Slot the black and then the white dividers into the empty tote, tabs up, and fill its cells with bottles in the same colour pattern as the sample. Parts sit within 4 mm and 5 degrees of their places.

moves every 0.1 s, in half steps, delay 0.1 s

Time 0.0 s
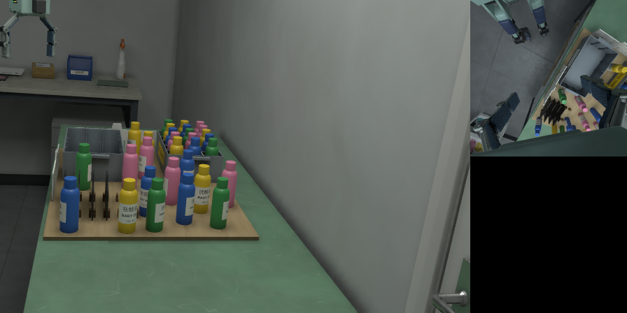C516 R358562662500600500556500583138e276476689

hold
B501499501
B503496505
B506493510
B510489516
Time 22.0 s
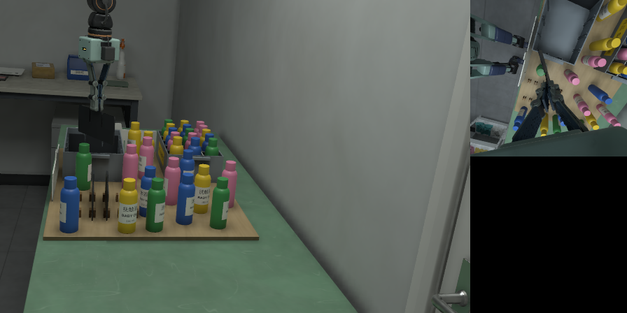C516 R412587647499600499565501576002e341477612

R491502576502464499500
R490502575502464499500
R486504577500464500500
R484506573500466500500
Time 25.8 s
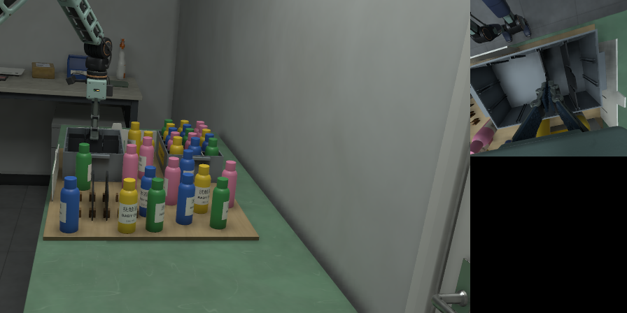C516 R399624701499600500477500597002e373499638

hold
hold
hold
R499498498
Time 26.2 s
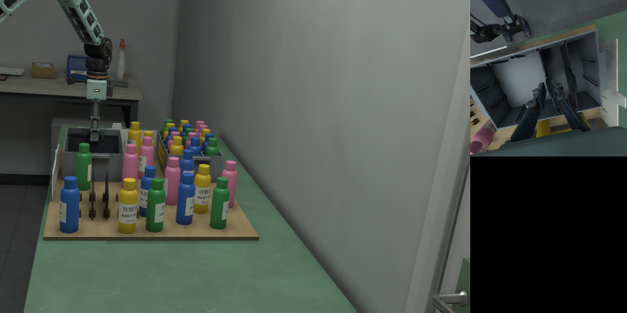C516 R399625701499600499477500597016e373499638

hold
R500488500
R500474500
R502454492500506500500
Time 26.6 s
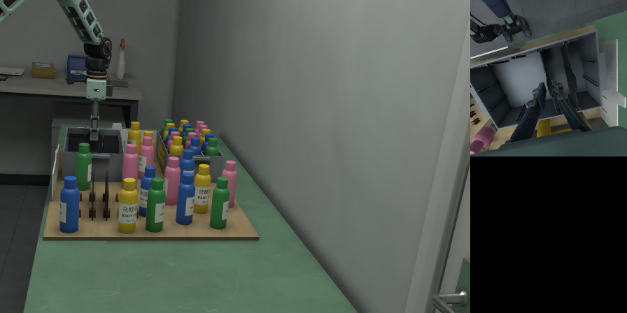C516 R399624701499600499477500597016e372499638

R509436476500514500500
R515436456500522500504
R520454438500530500500
R526472428500536500500
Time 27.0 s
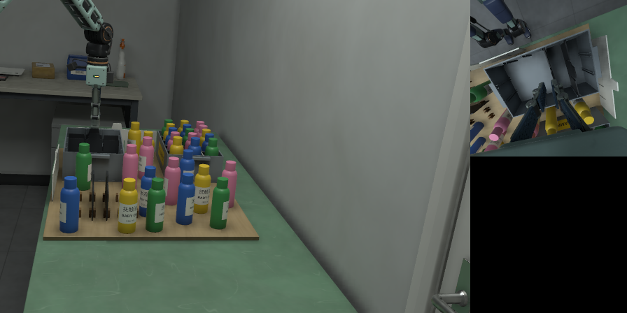C516 R400612696500600500487500599017e366492632

R525482423500538500500e481478458
R524488424498538501500
R524492424499536503500
R522494425500536500500
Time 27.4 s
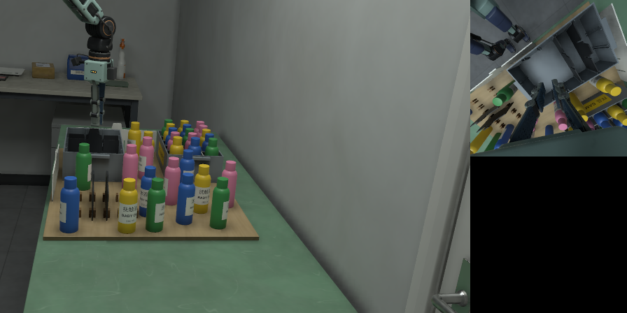C516 R405607679500600500515500599020e361486622

R521496424500536500500
R519498425500536500500
R519500425500536500500
R519500425500538500500
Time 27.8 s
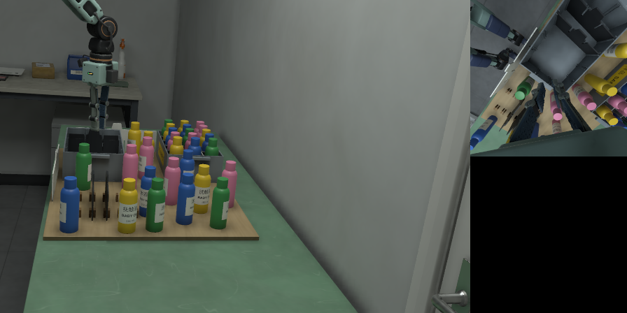C516 R409606664499600501539499592020e356483616

R520500422498538501500
R518500423498536501500
R517502421500536500500
R515502422499536498500
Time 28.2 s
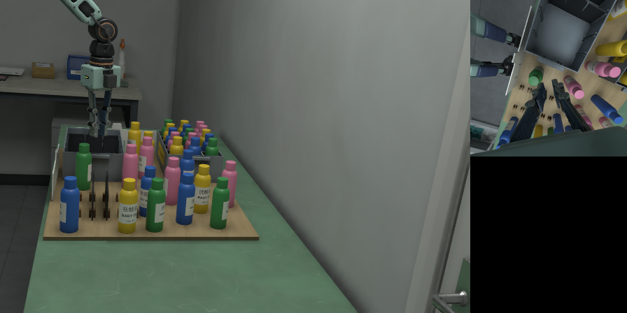C516 R414606645499600501566499575020e353481612

R515502422499536498500
R514504421500538500500
R514506421500536500500
R513510419498536501500
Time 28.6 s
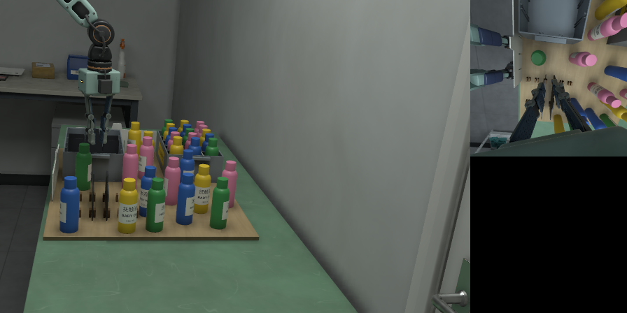C516 R417606628500600502584499554020e351480608

R513512422498536501500
R512518432499532498500
R508524445499524498500
R503528467500516500500e518508484
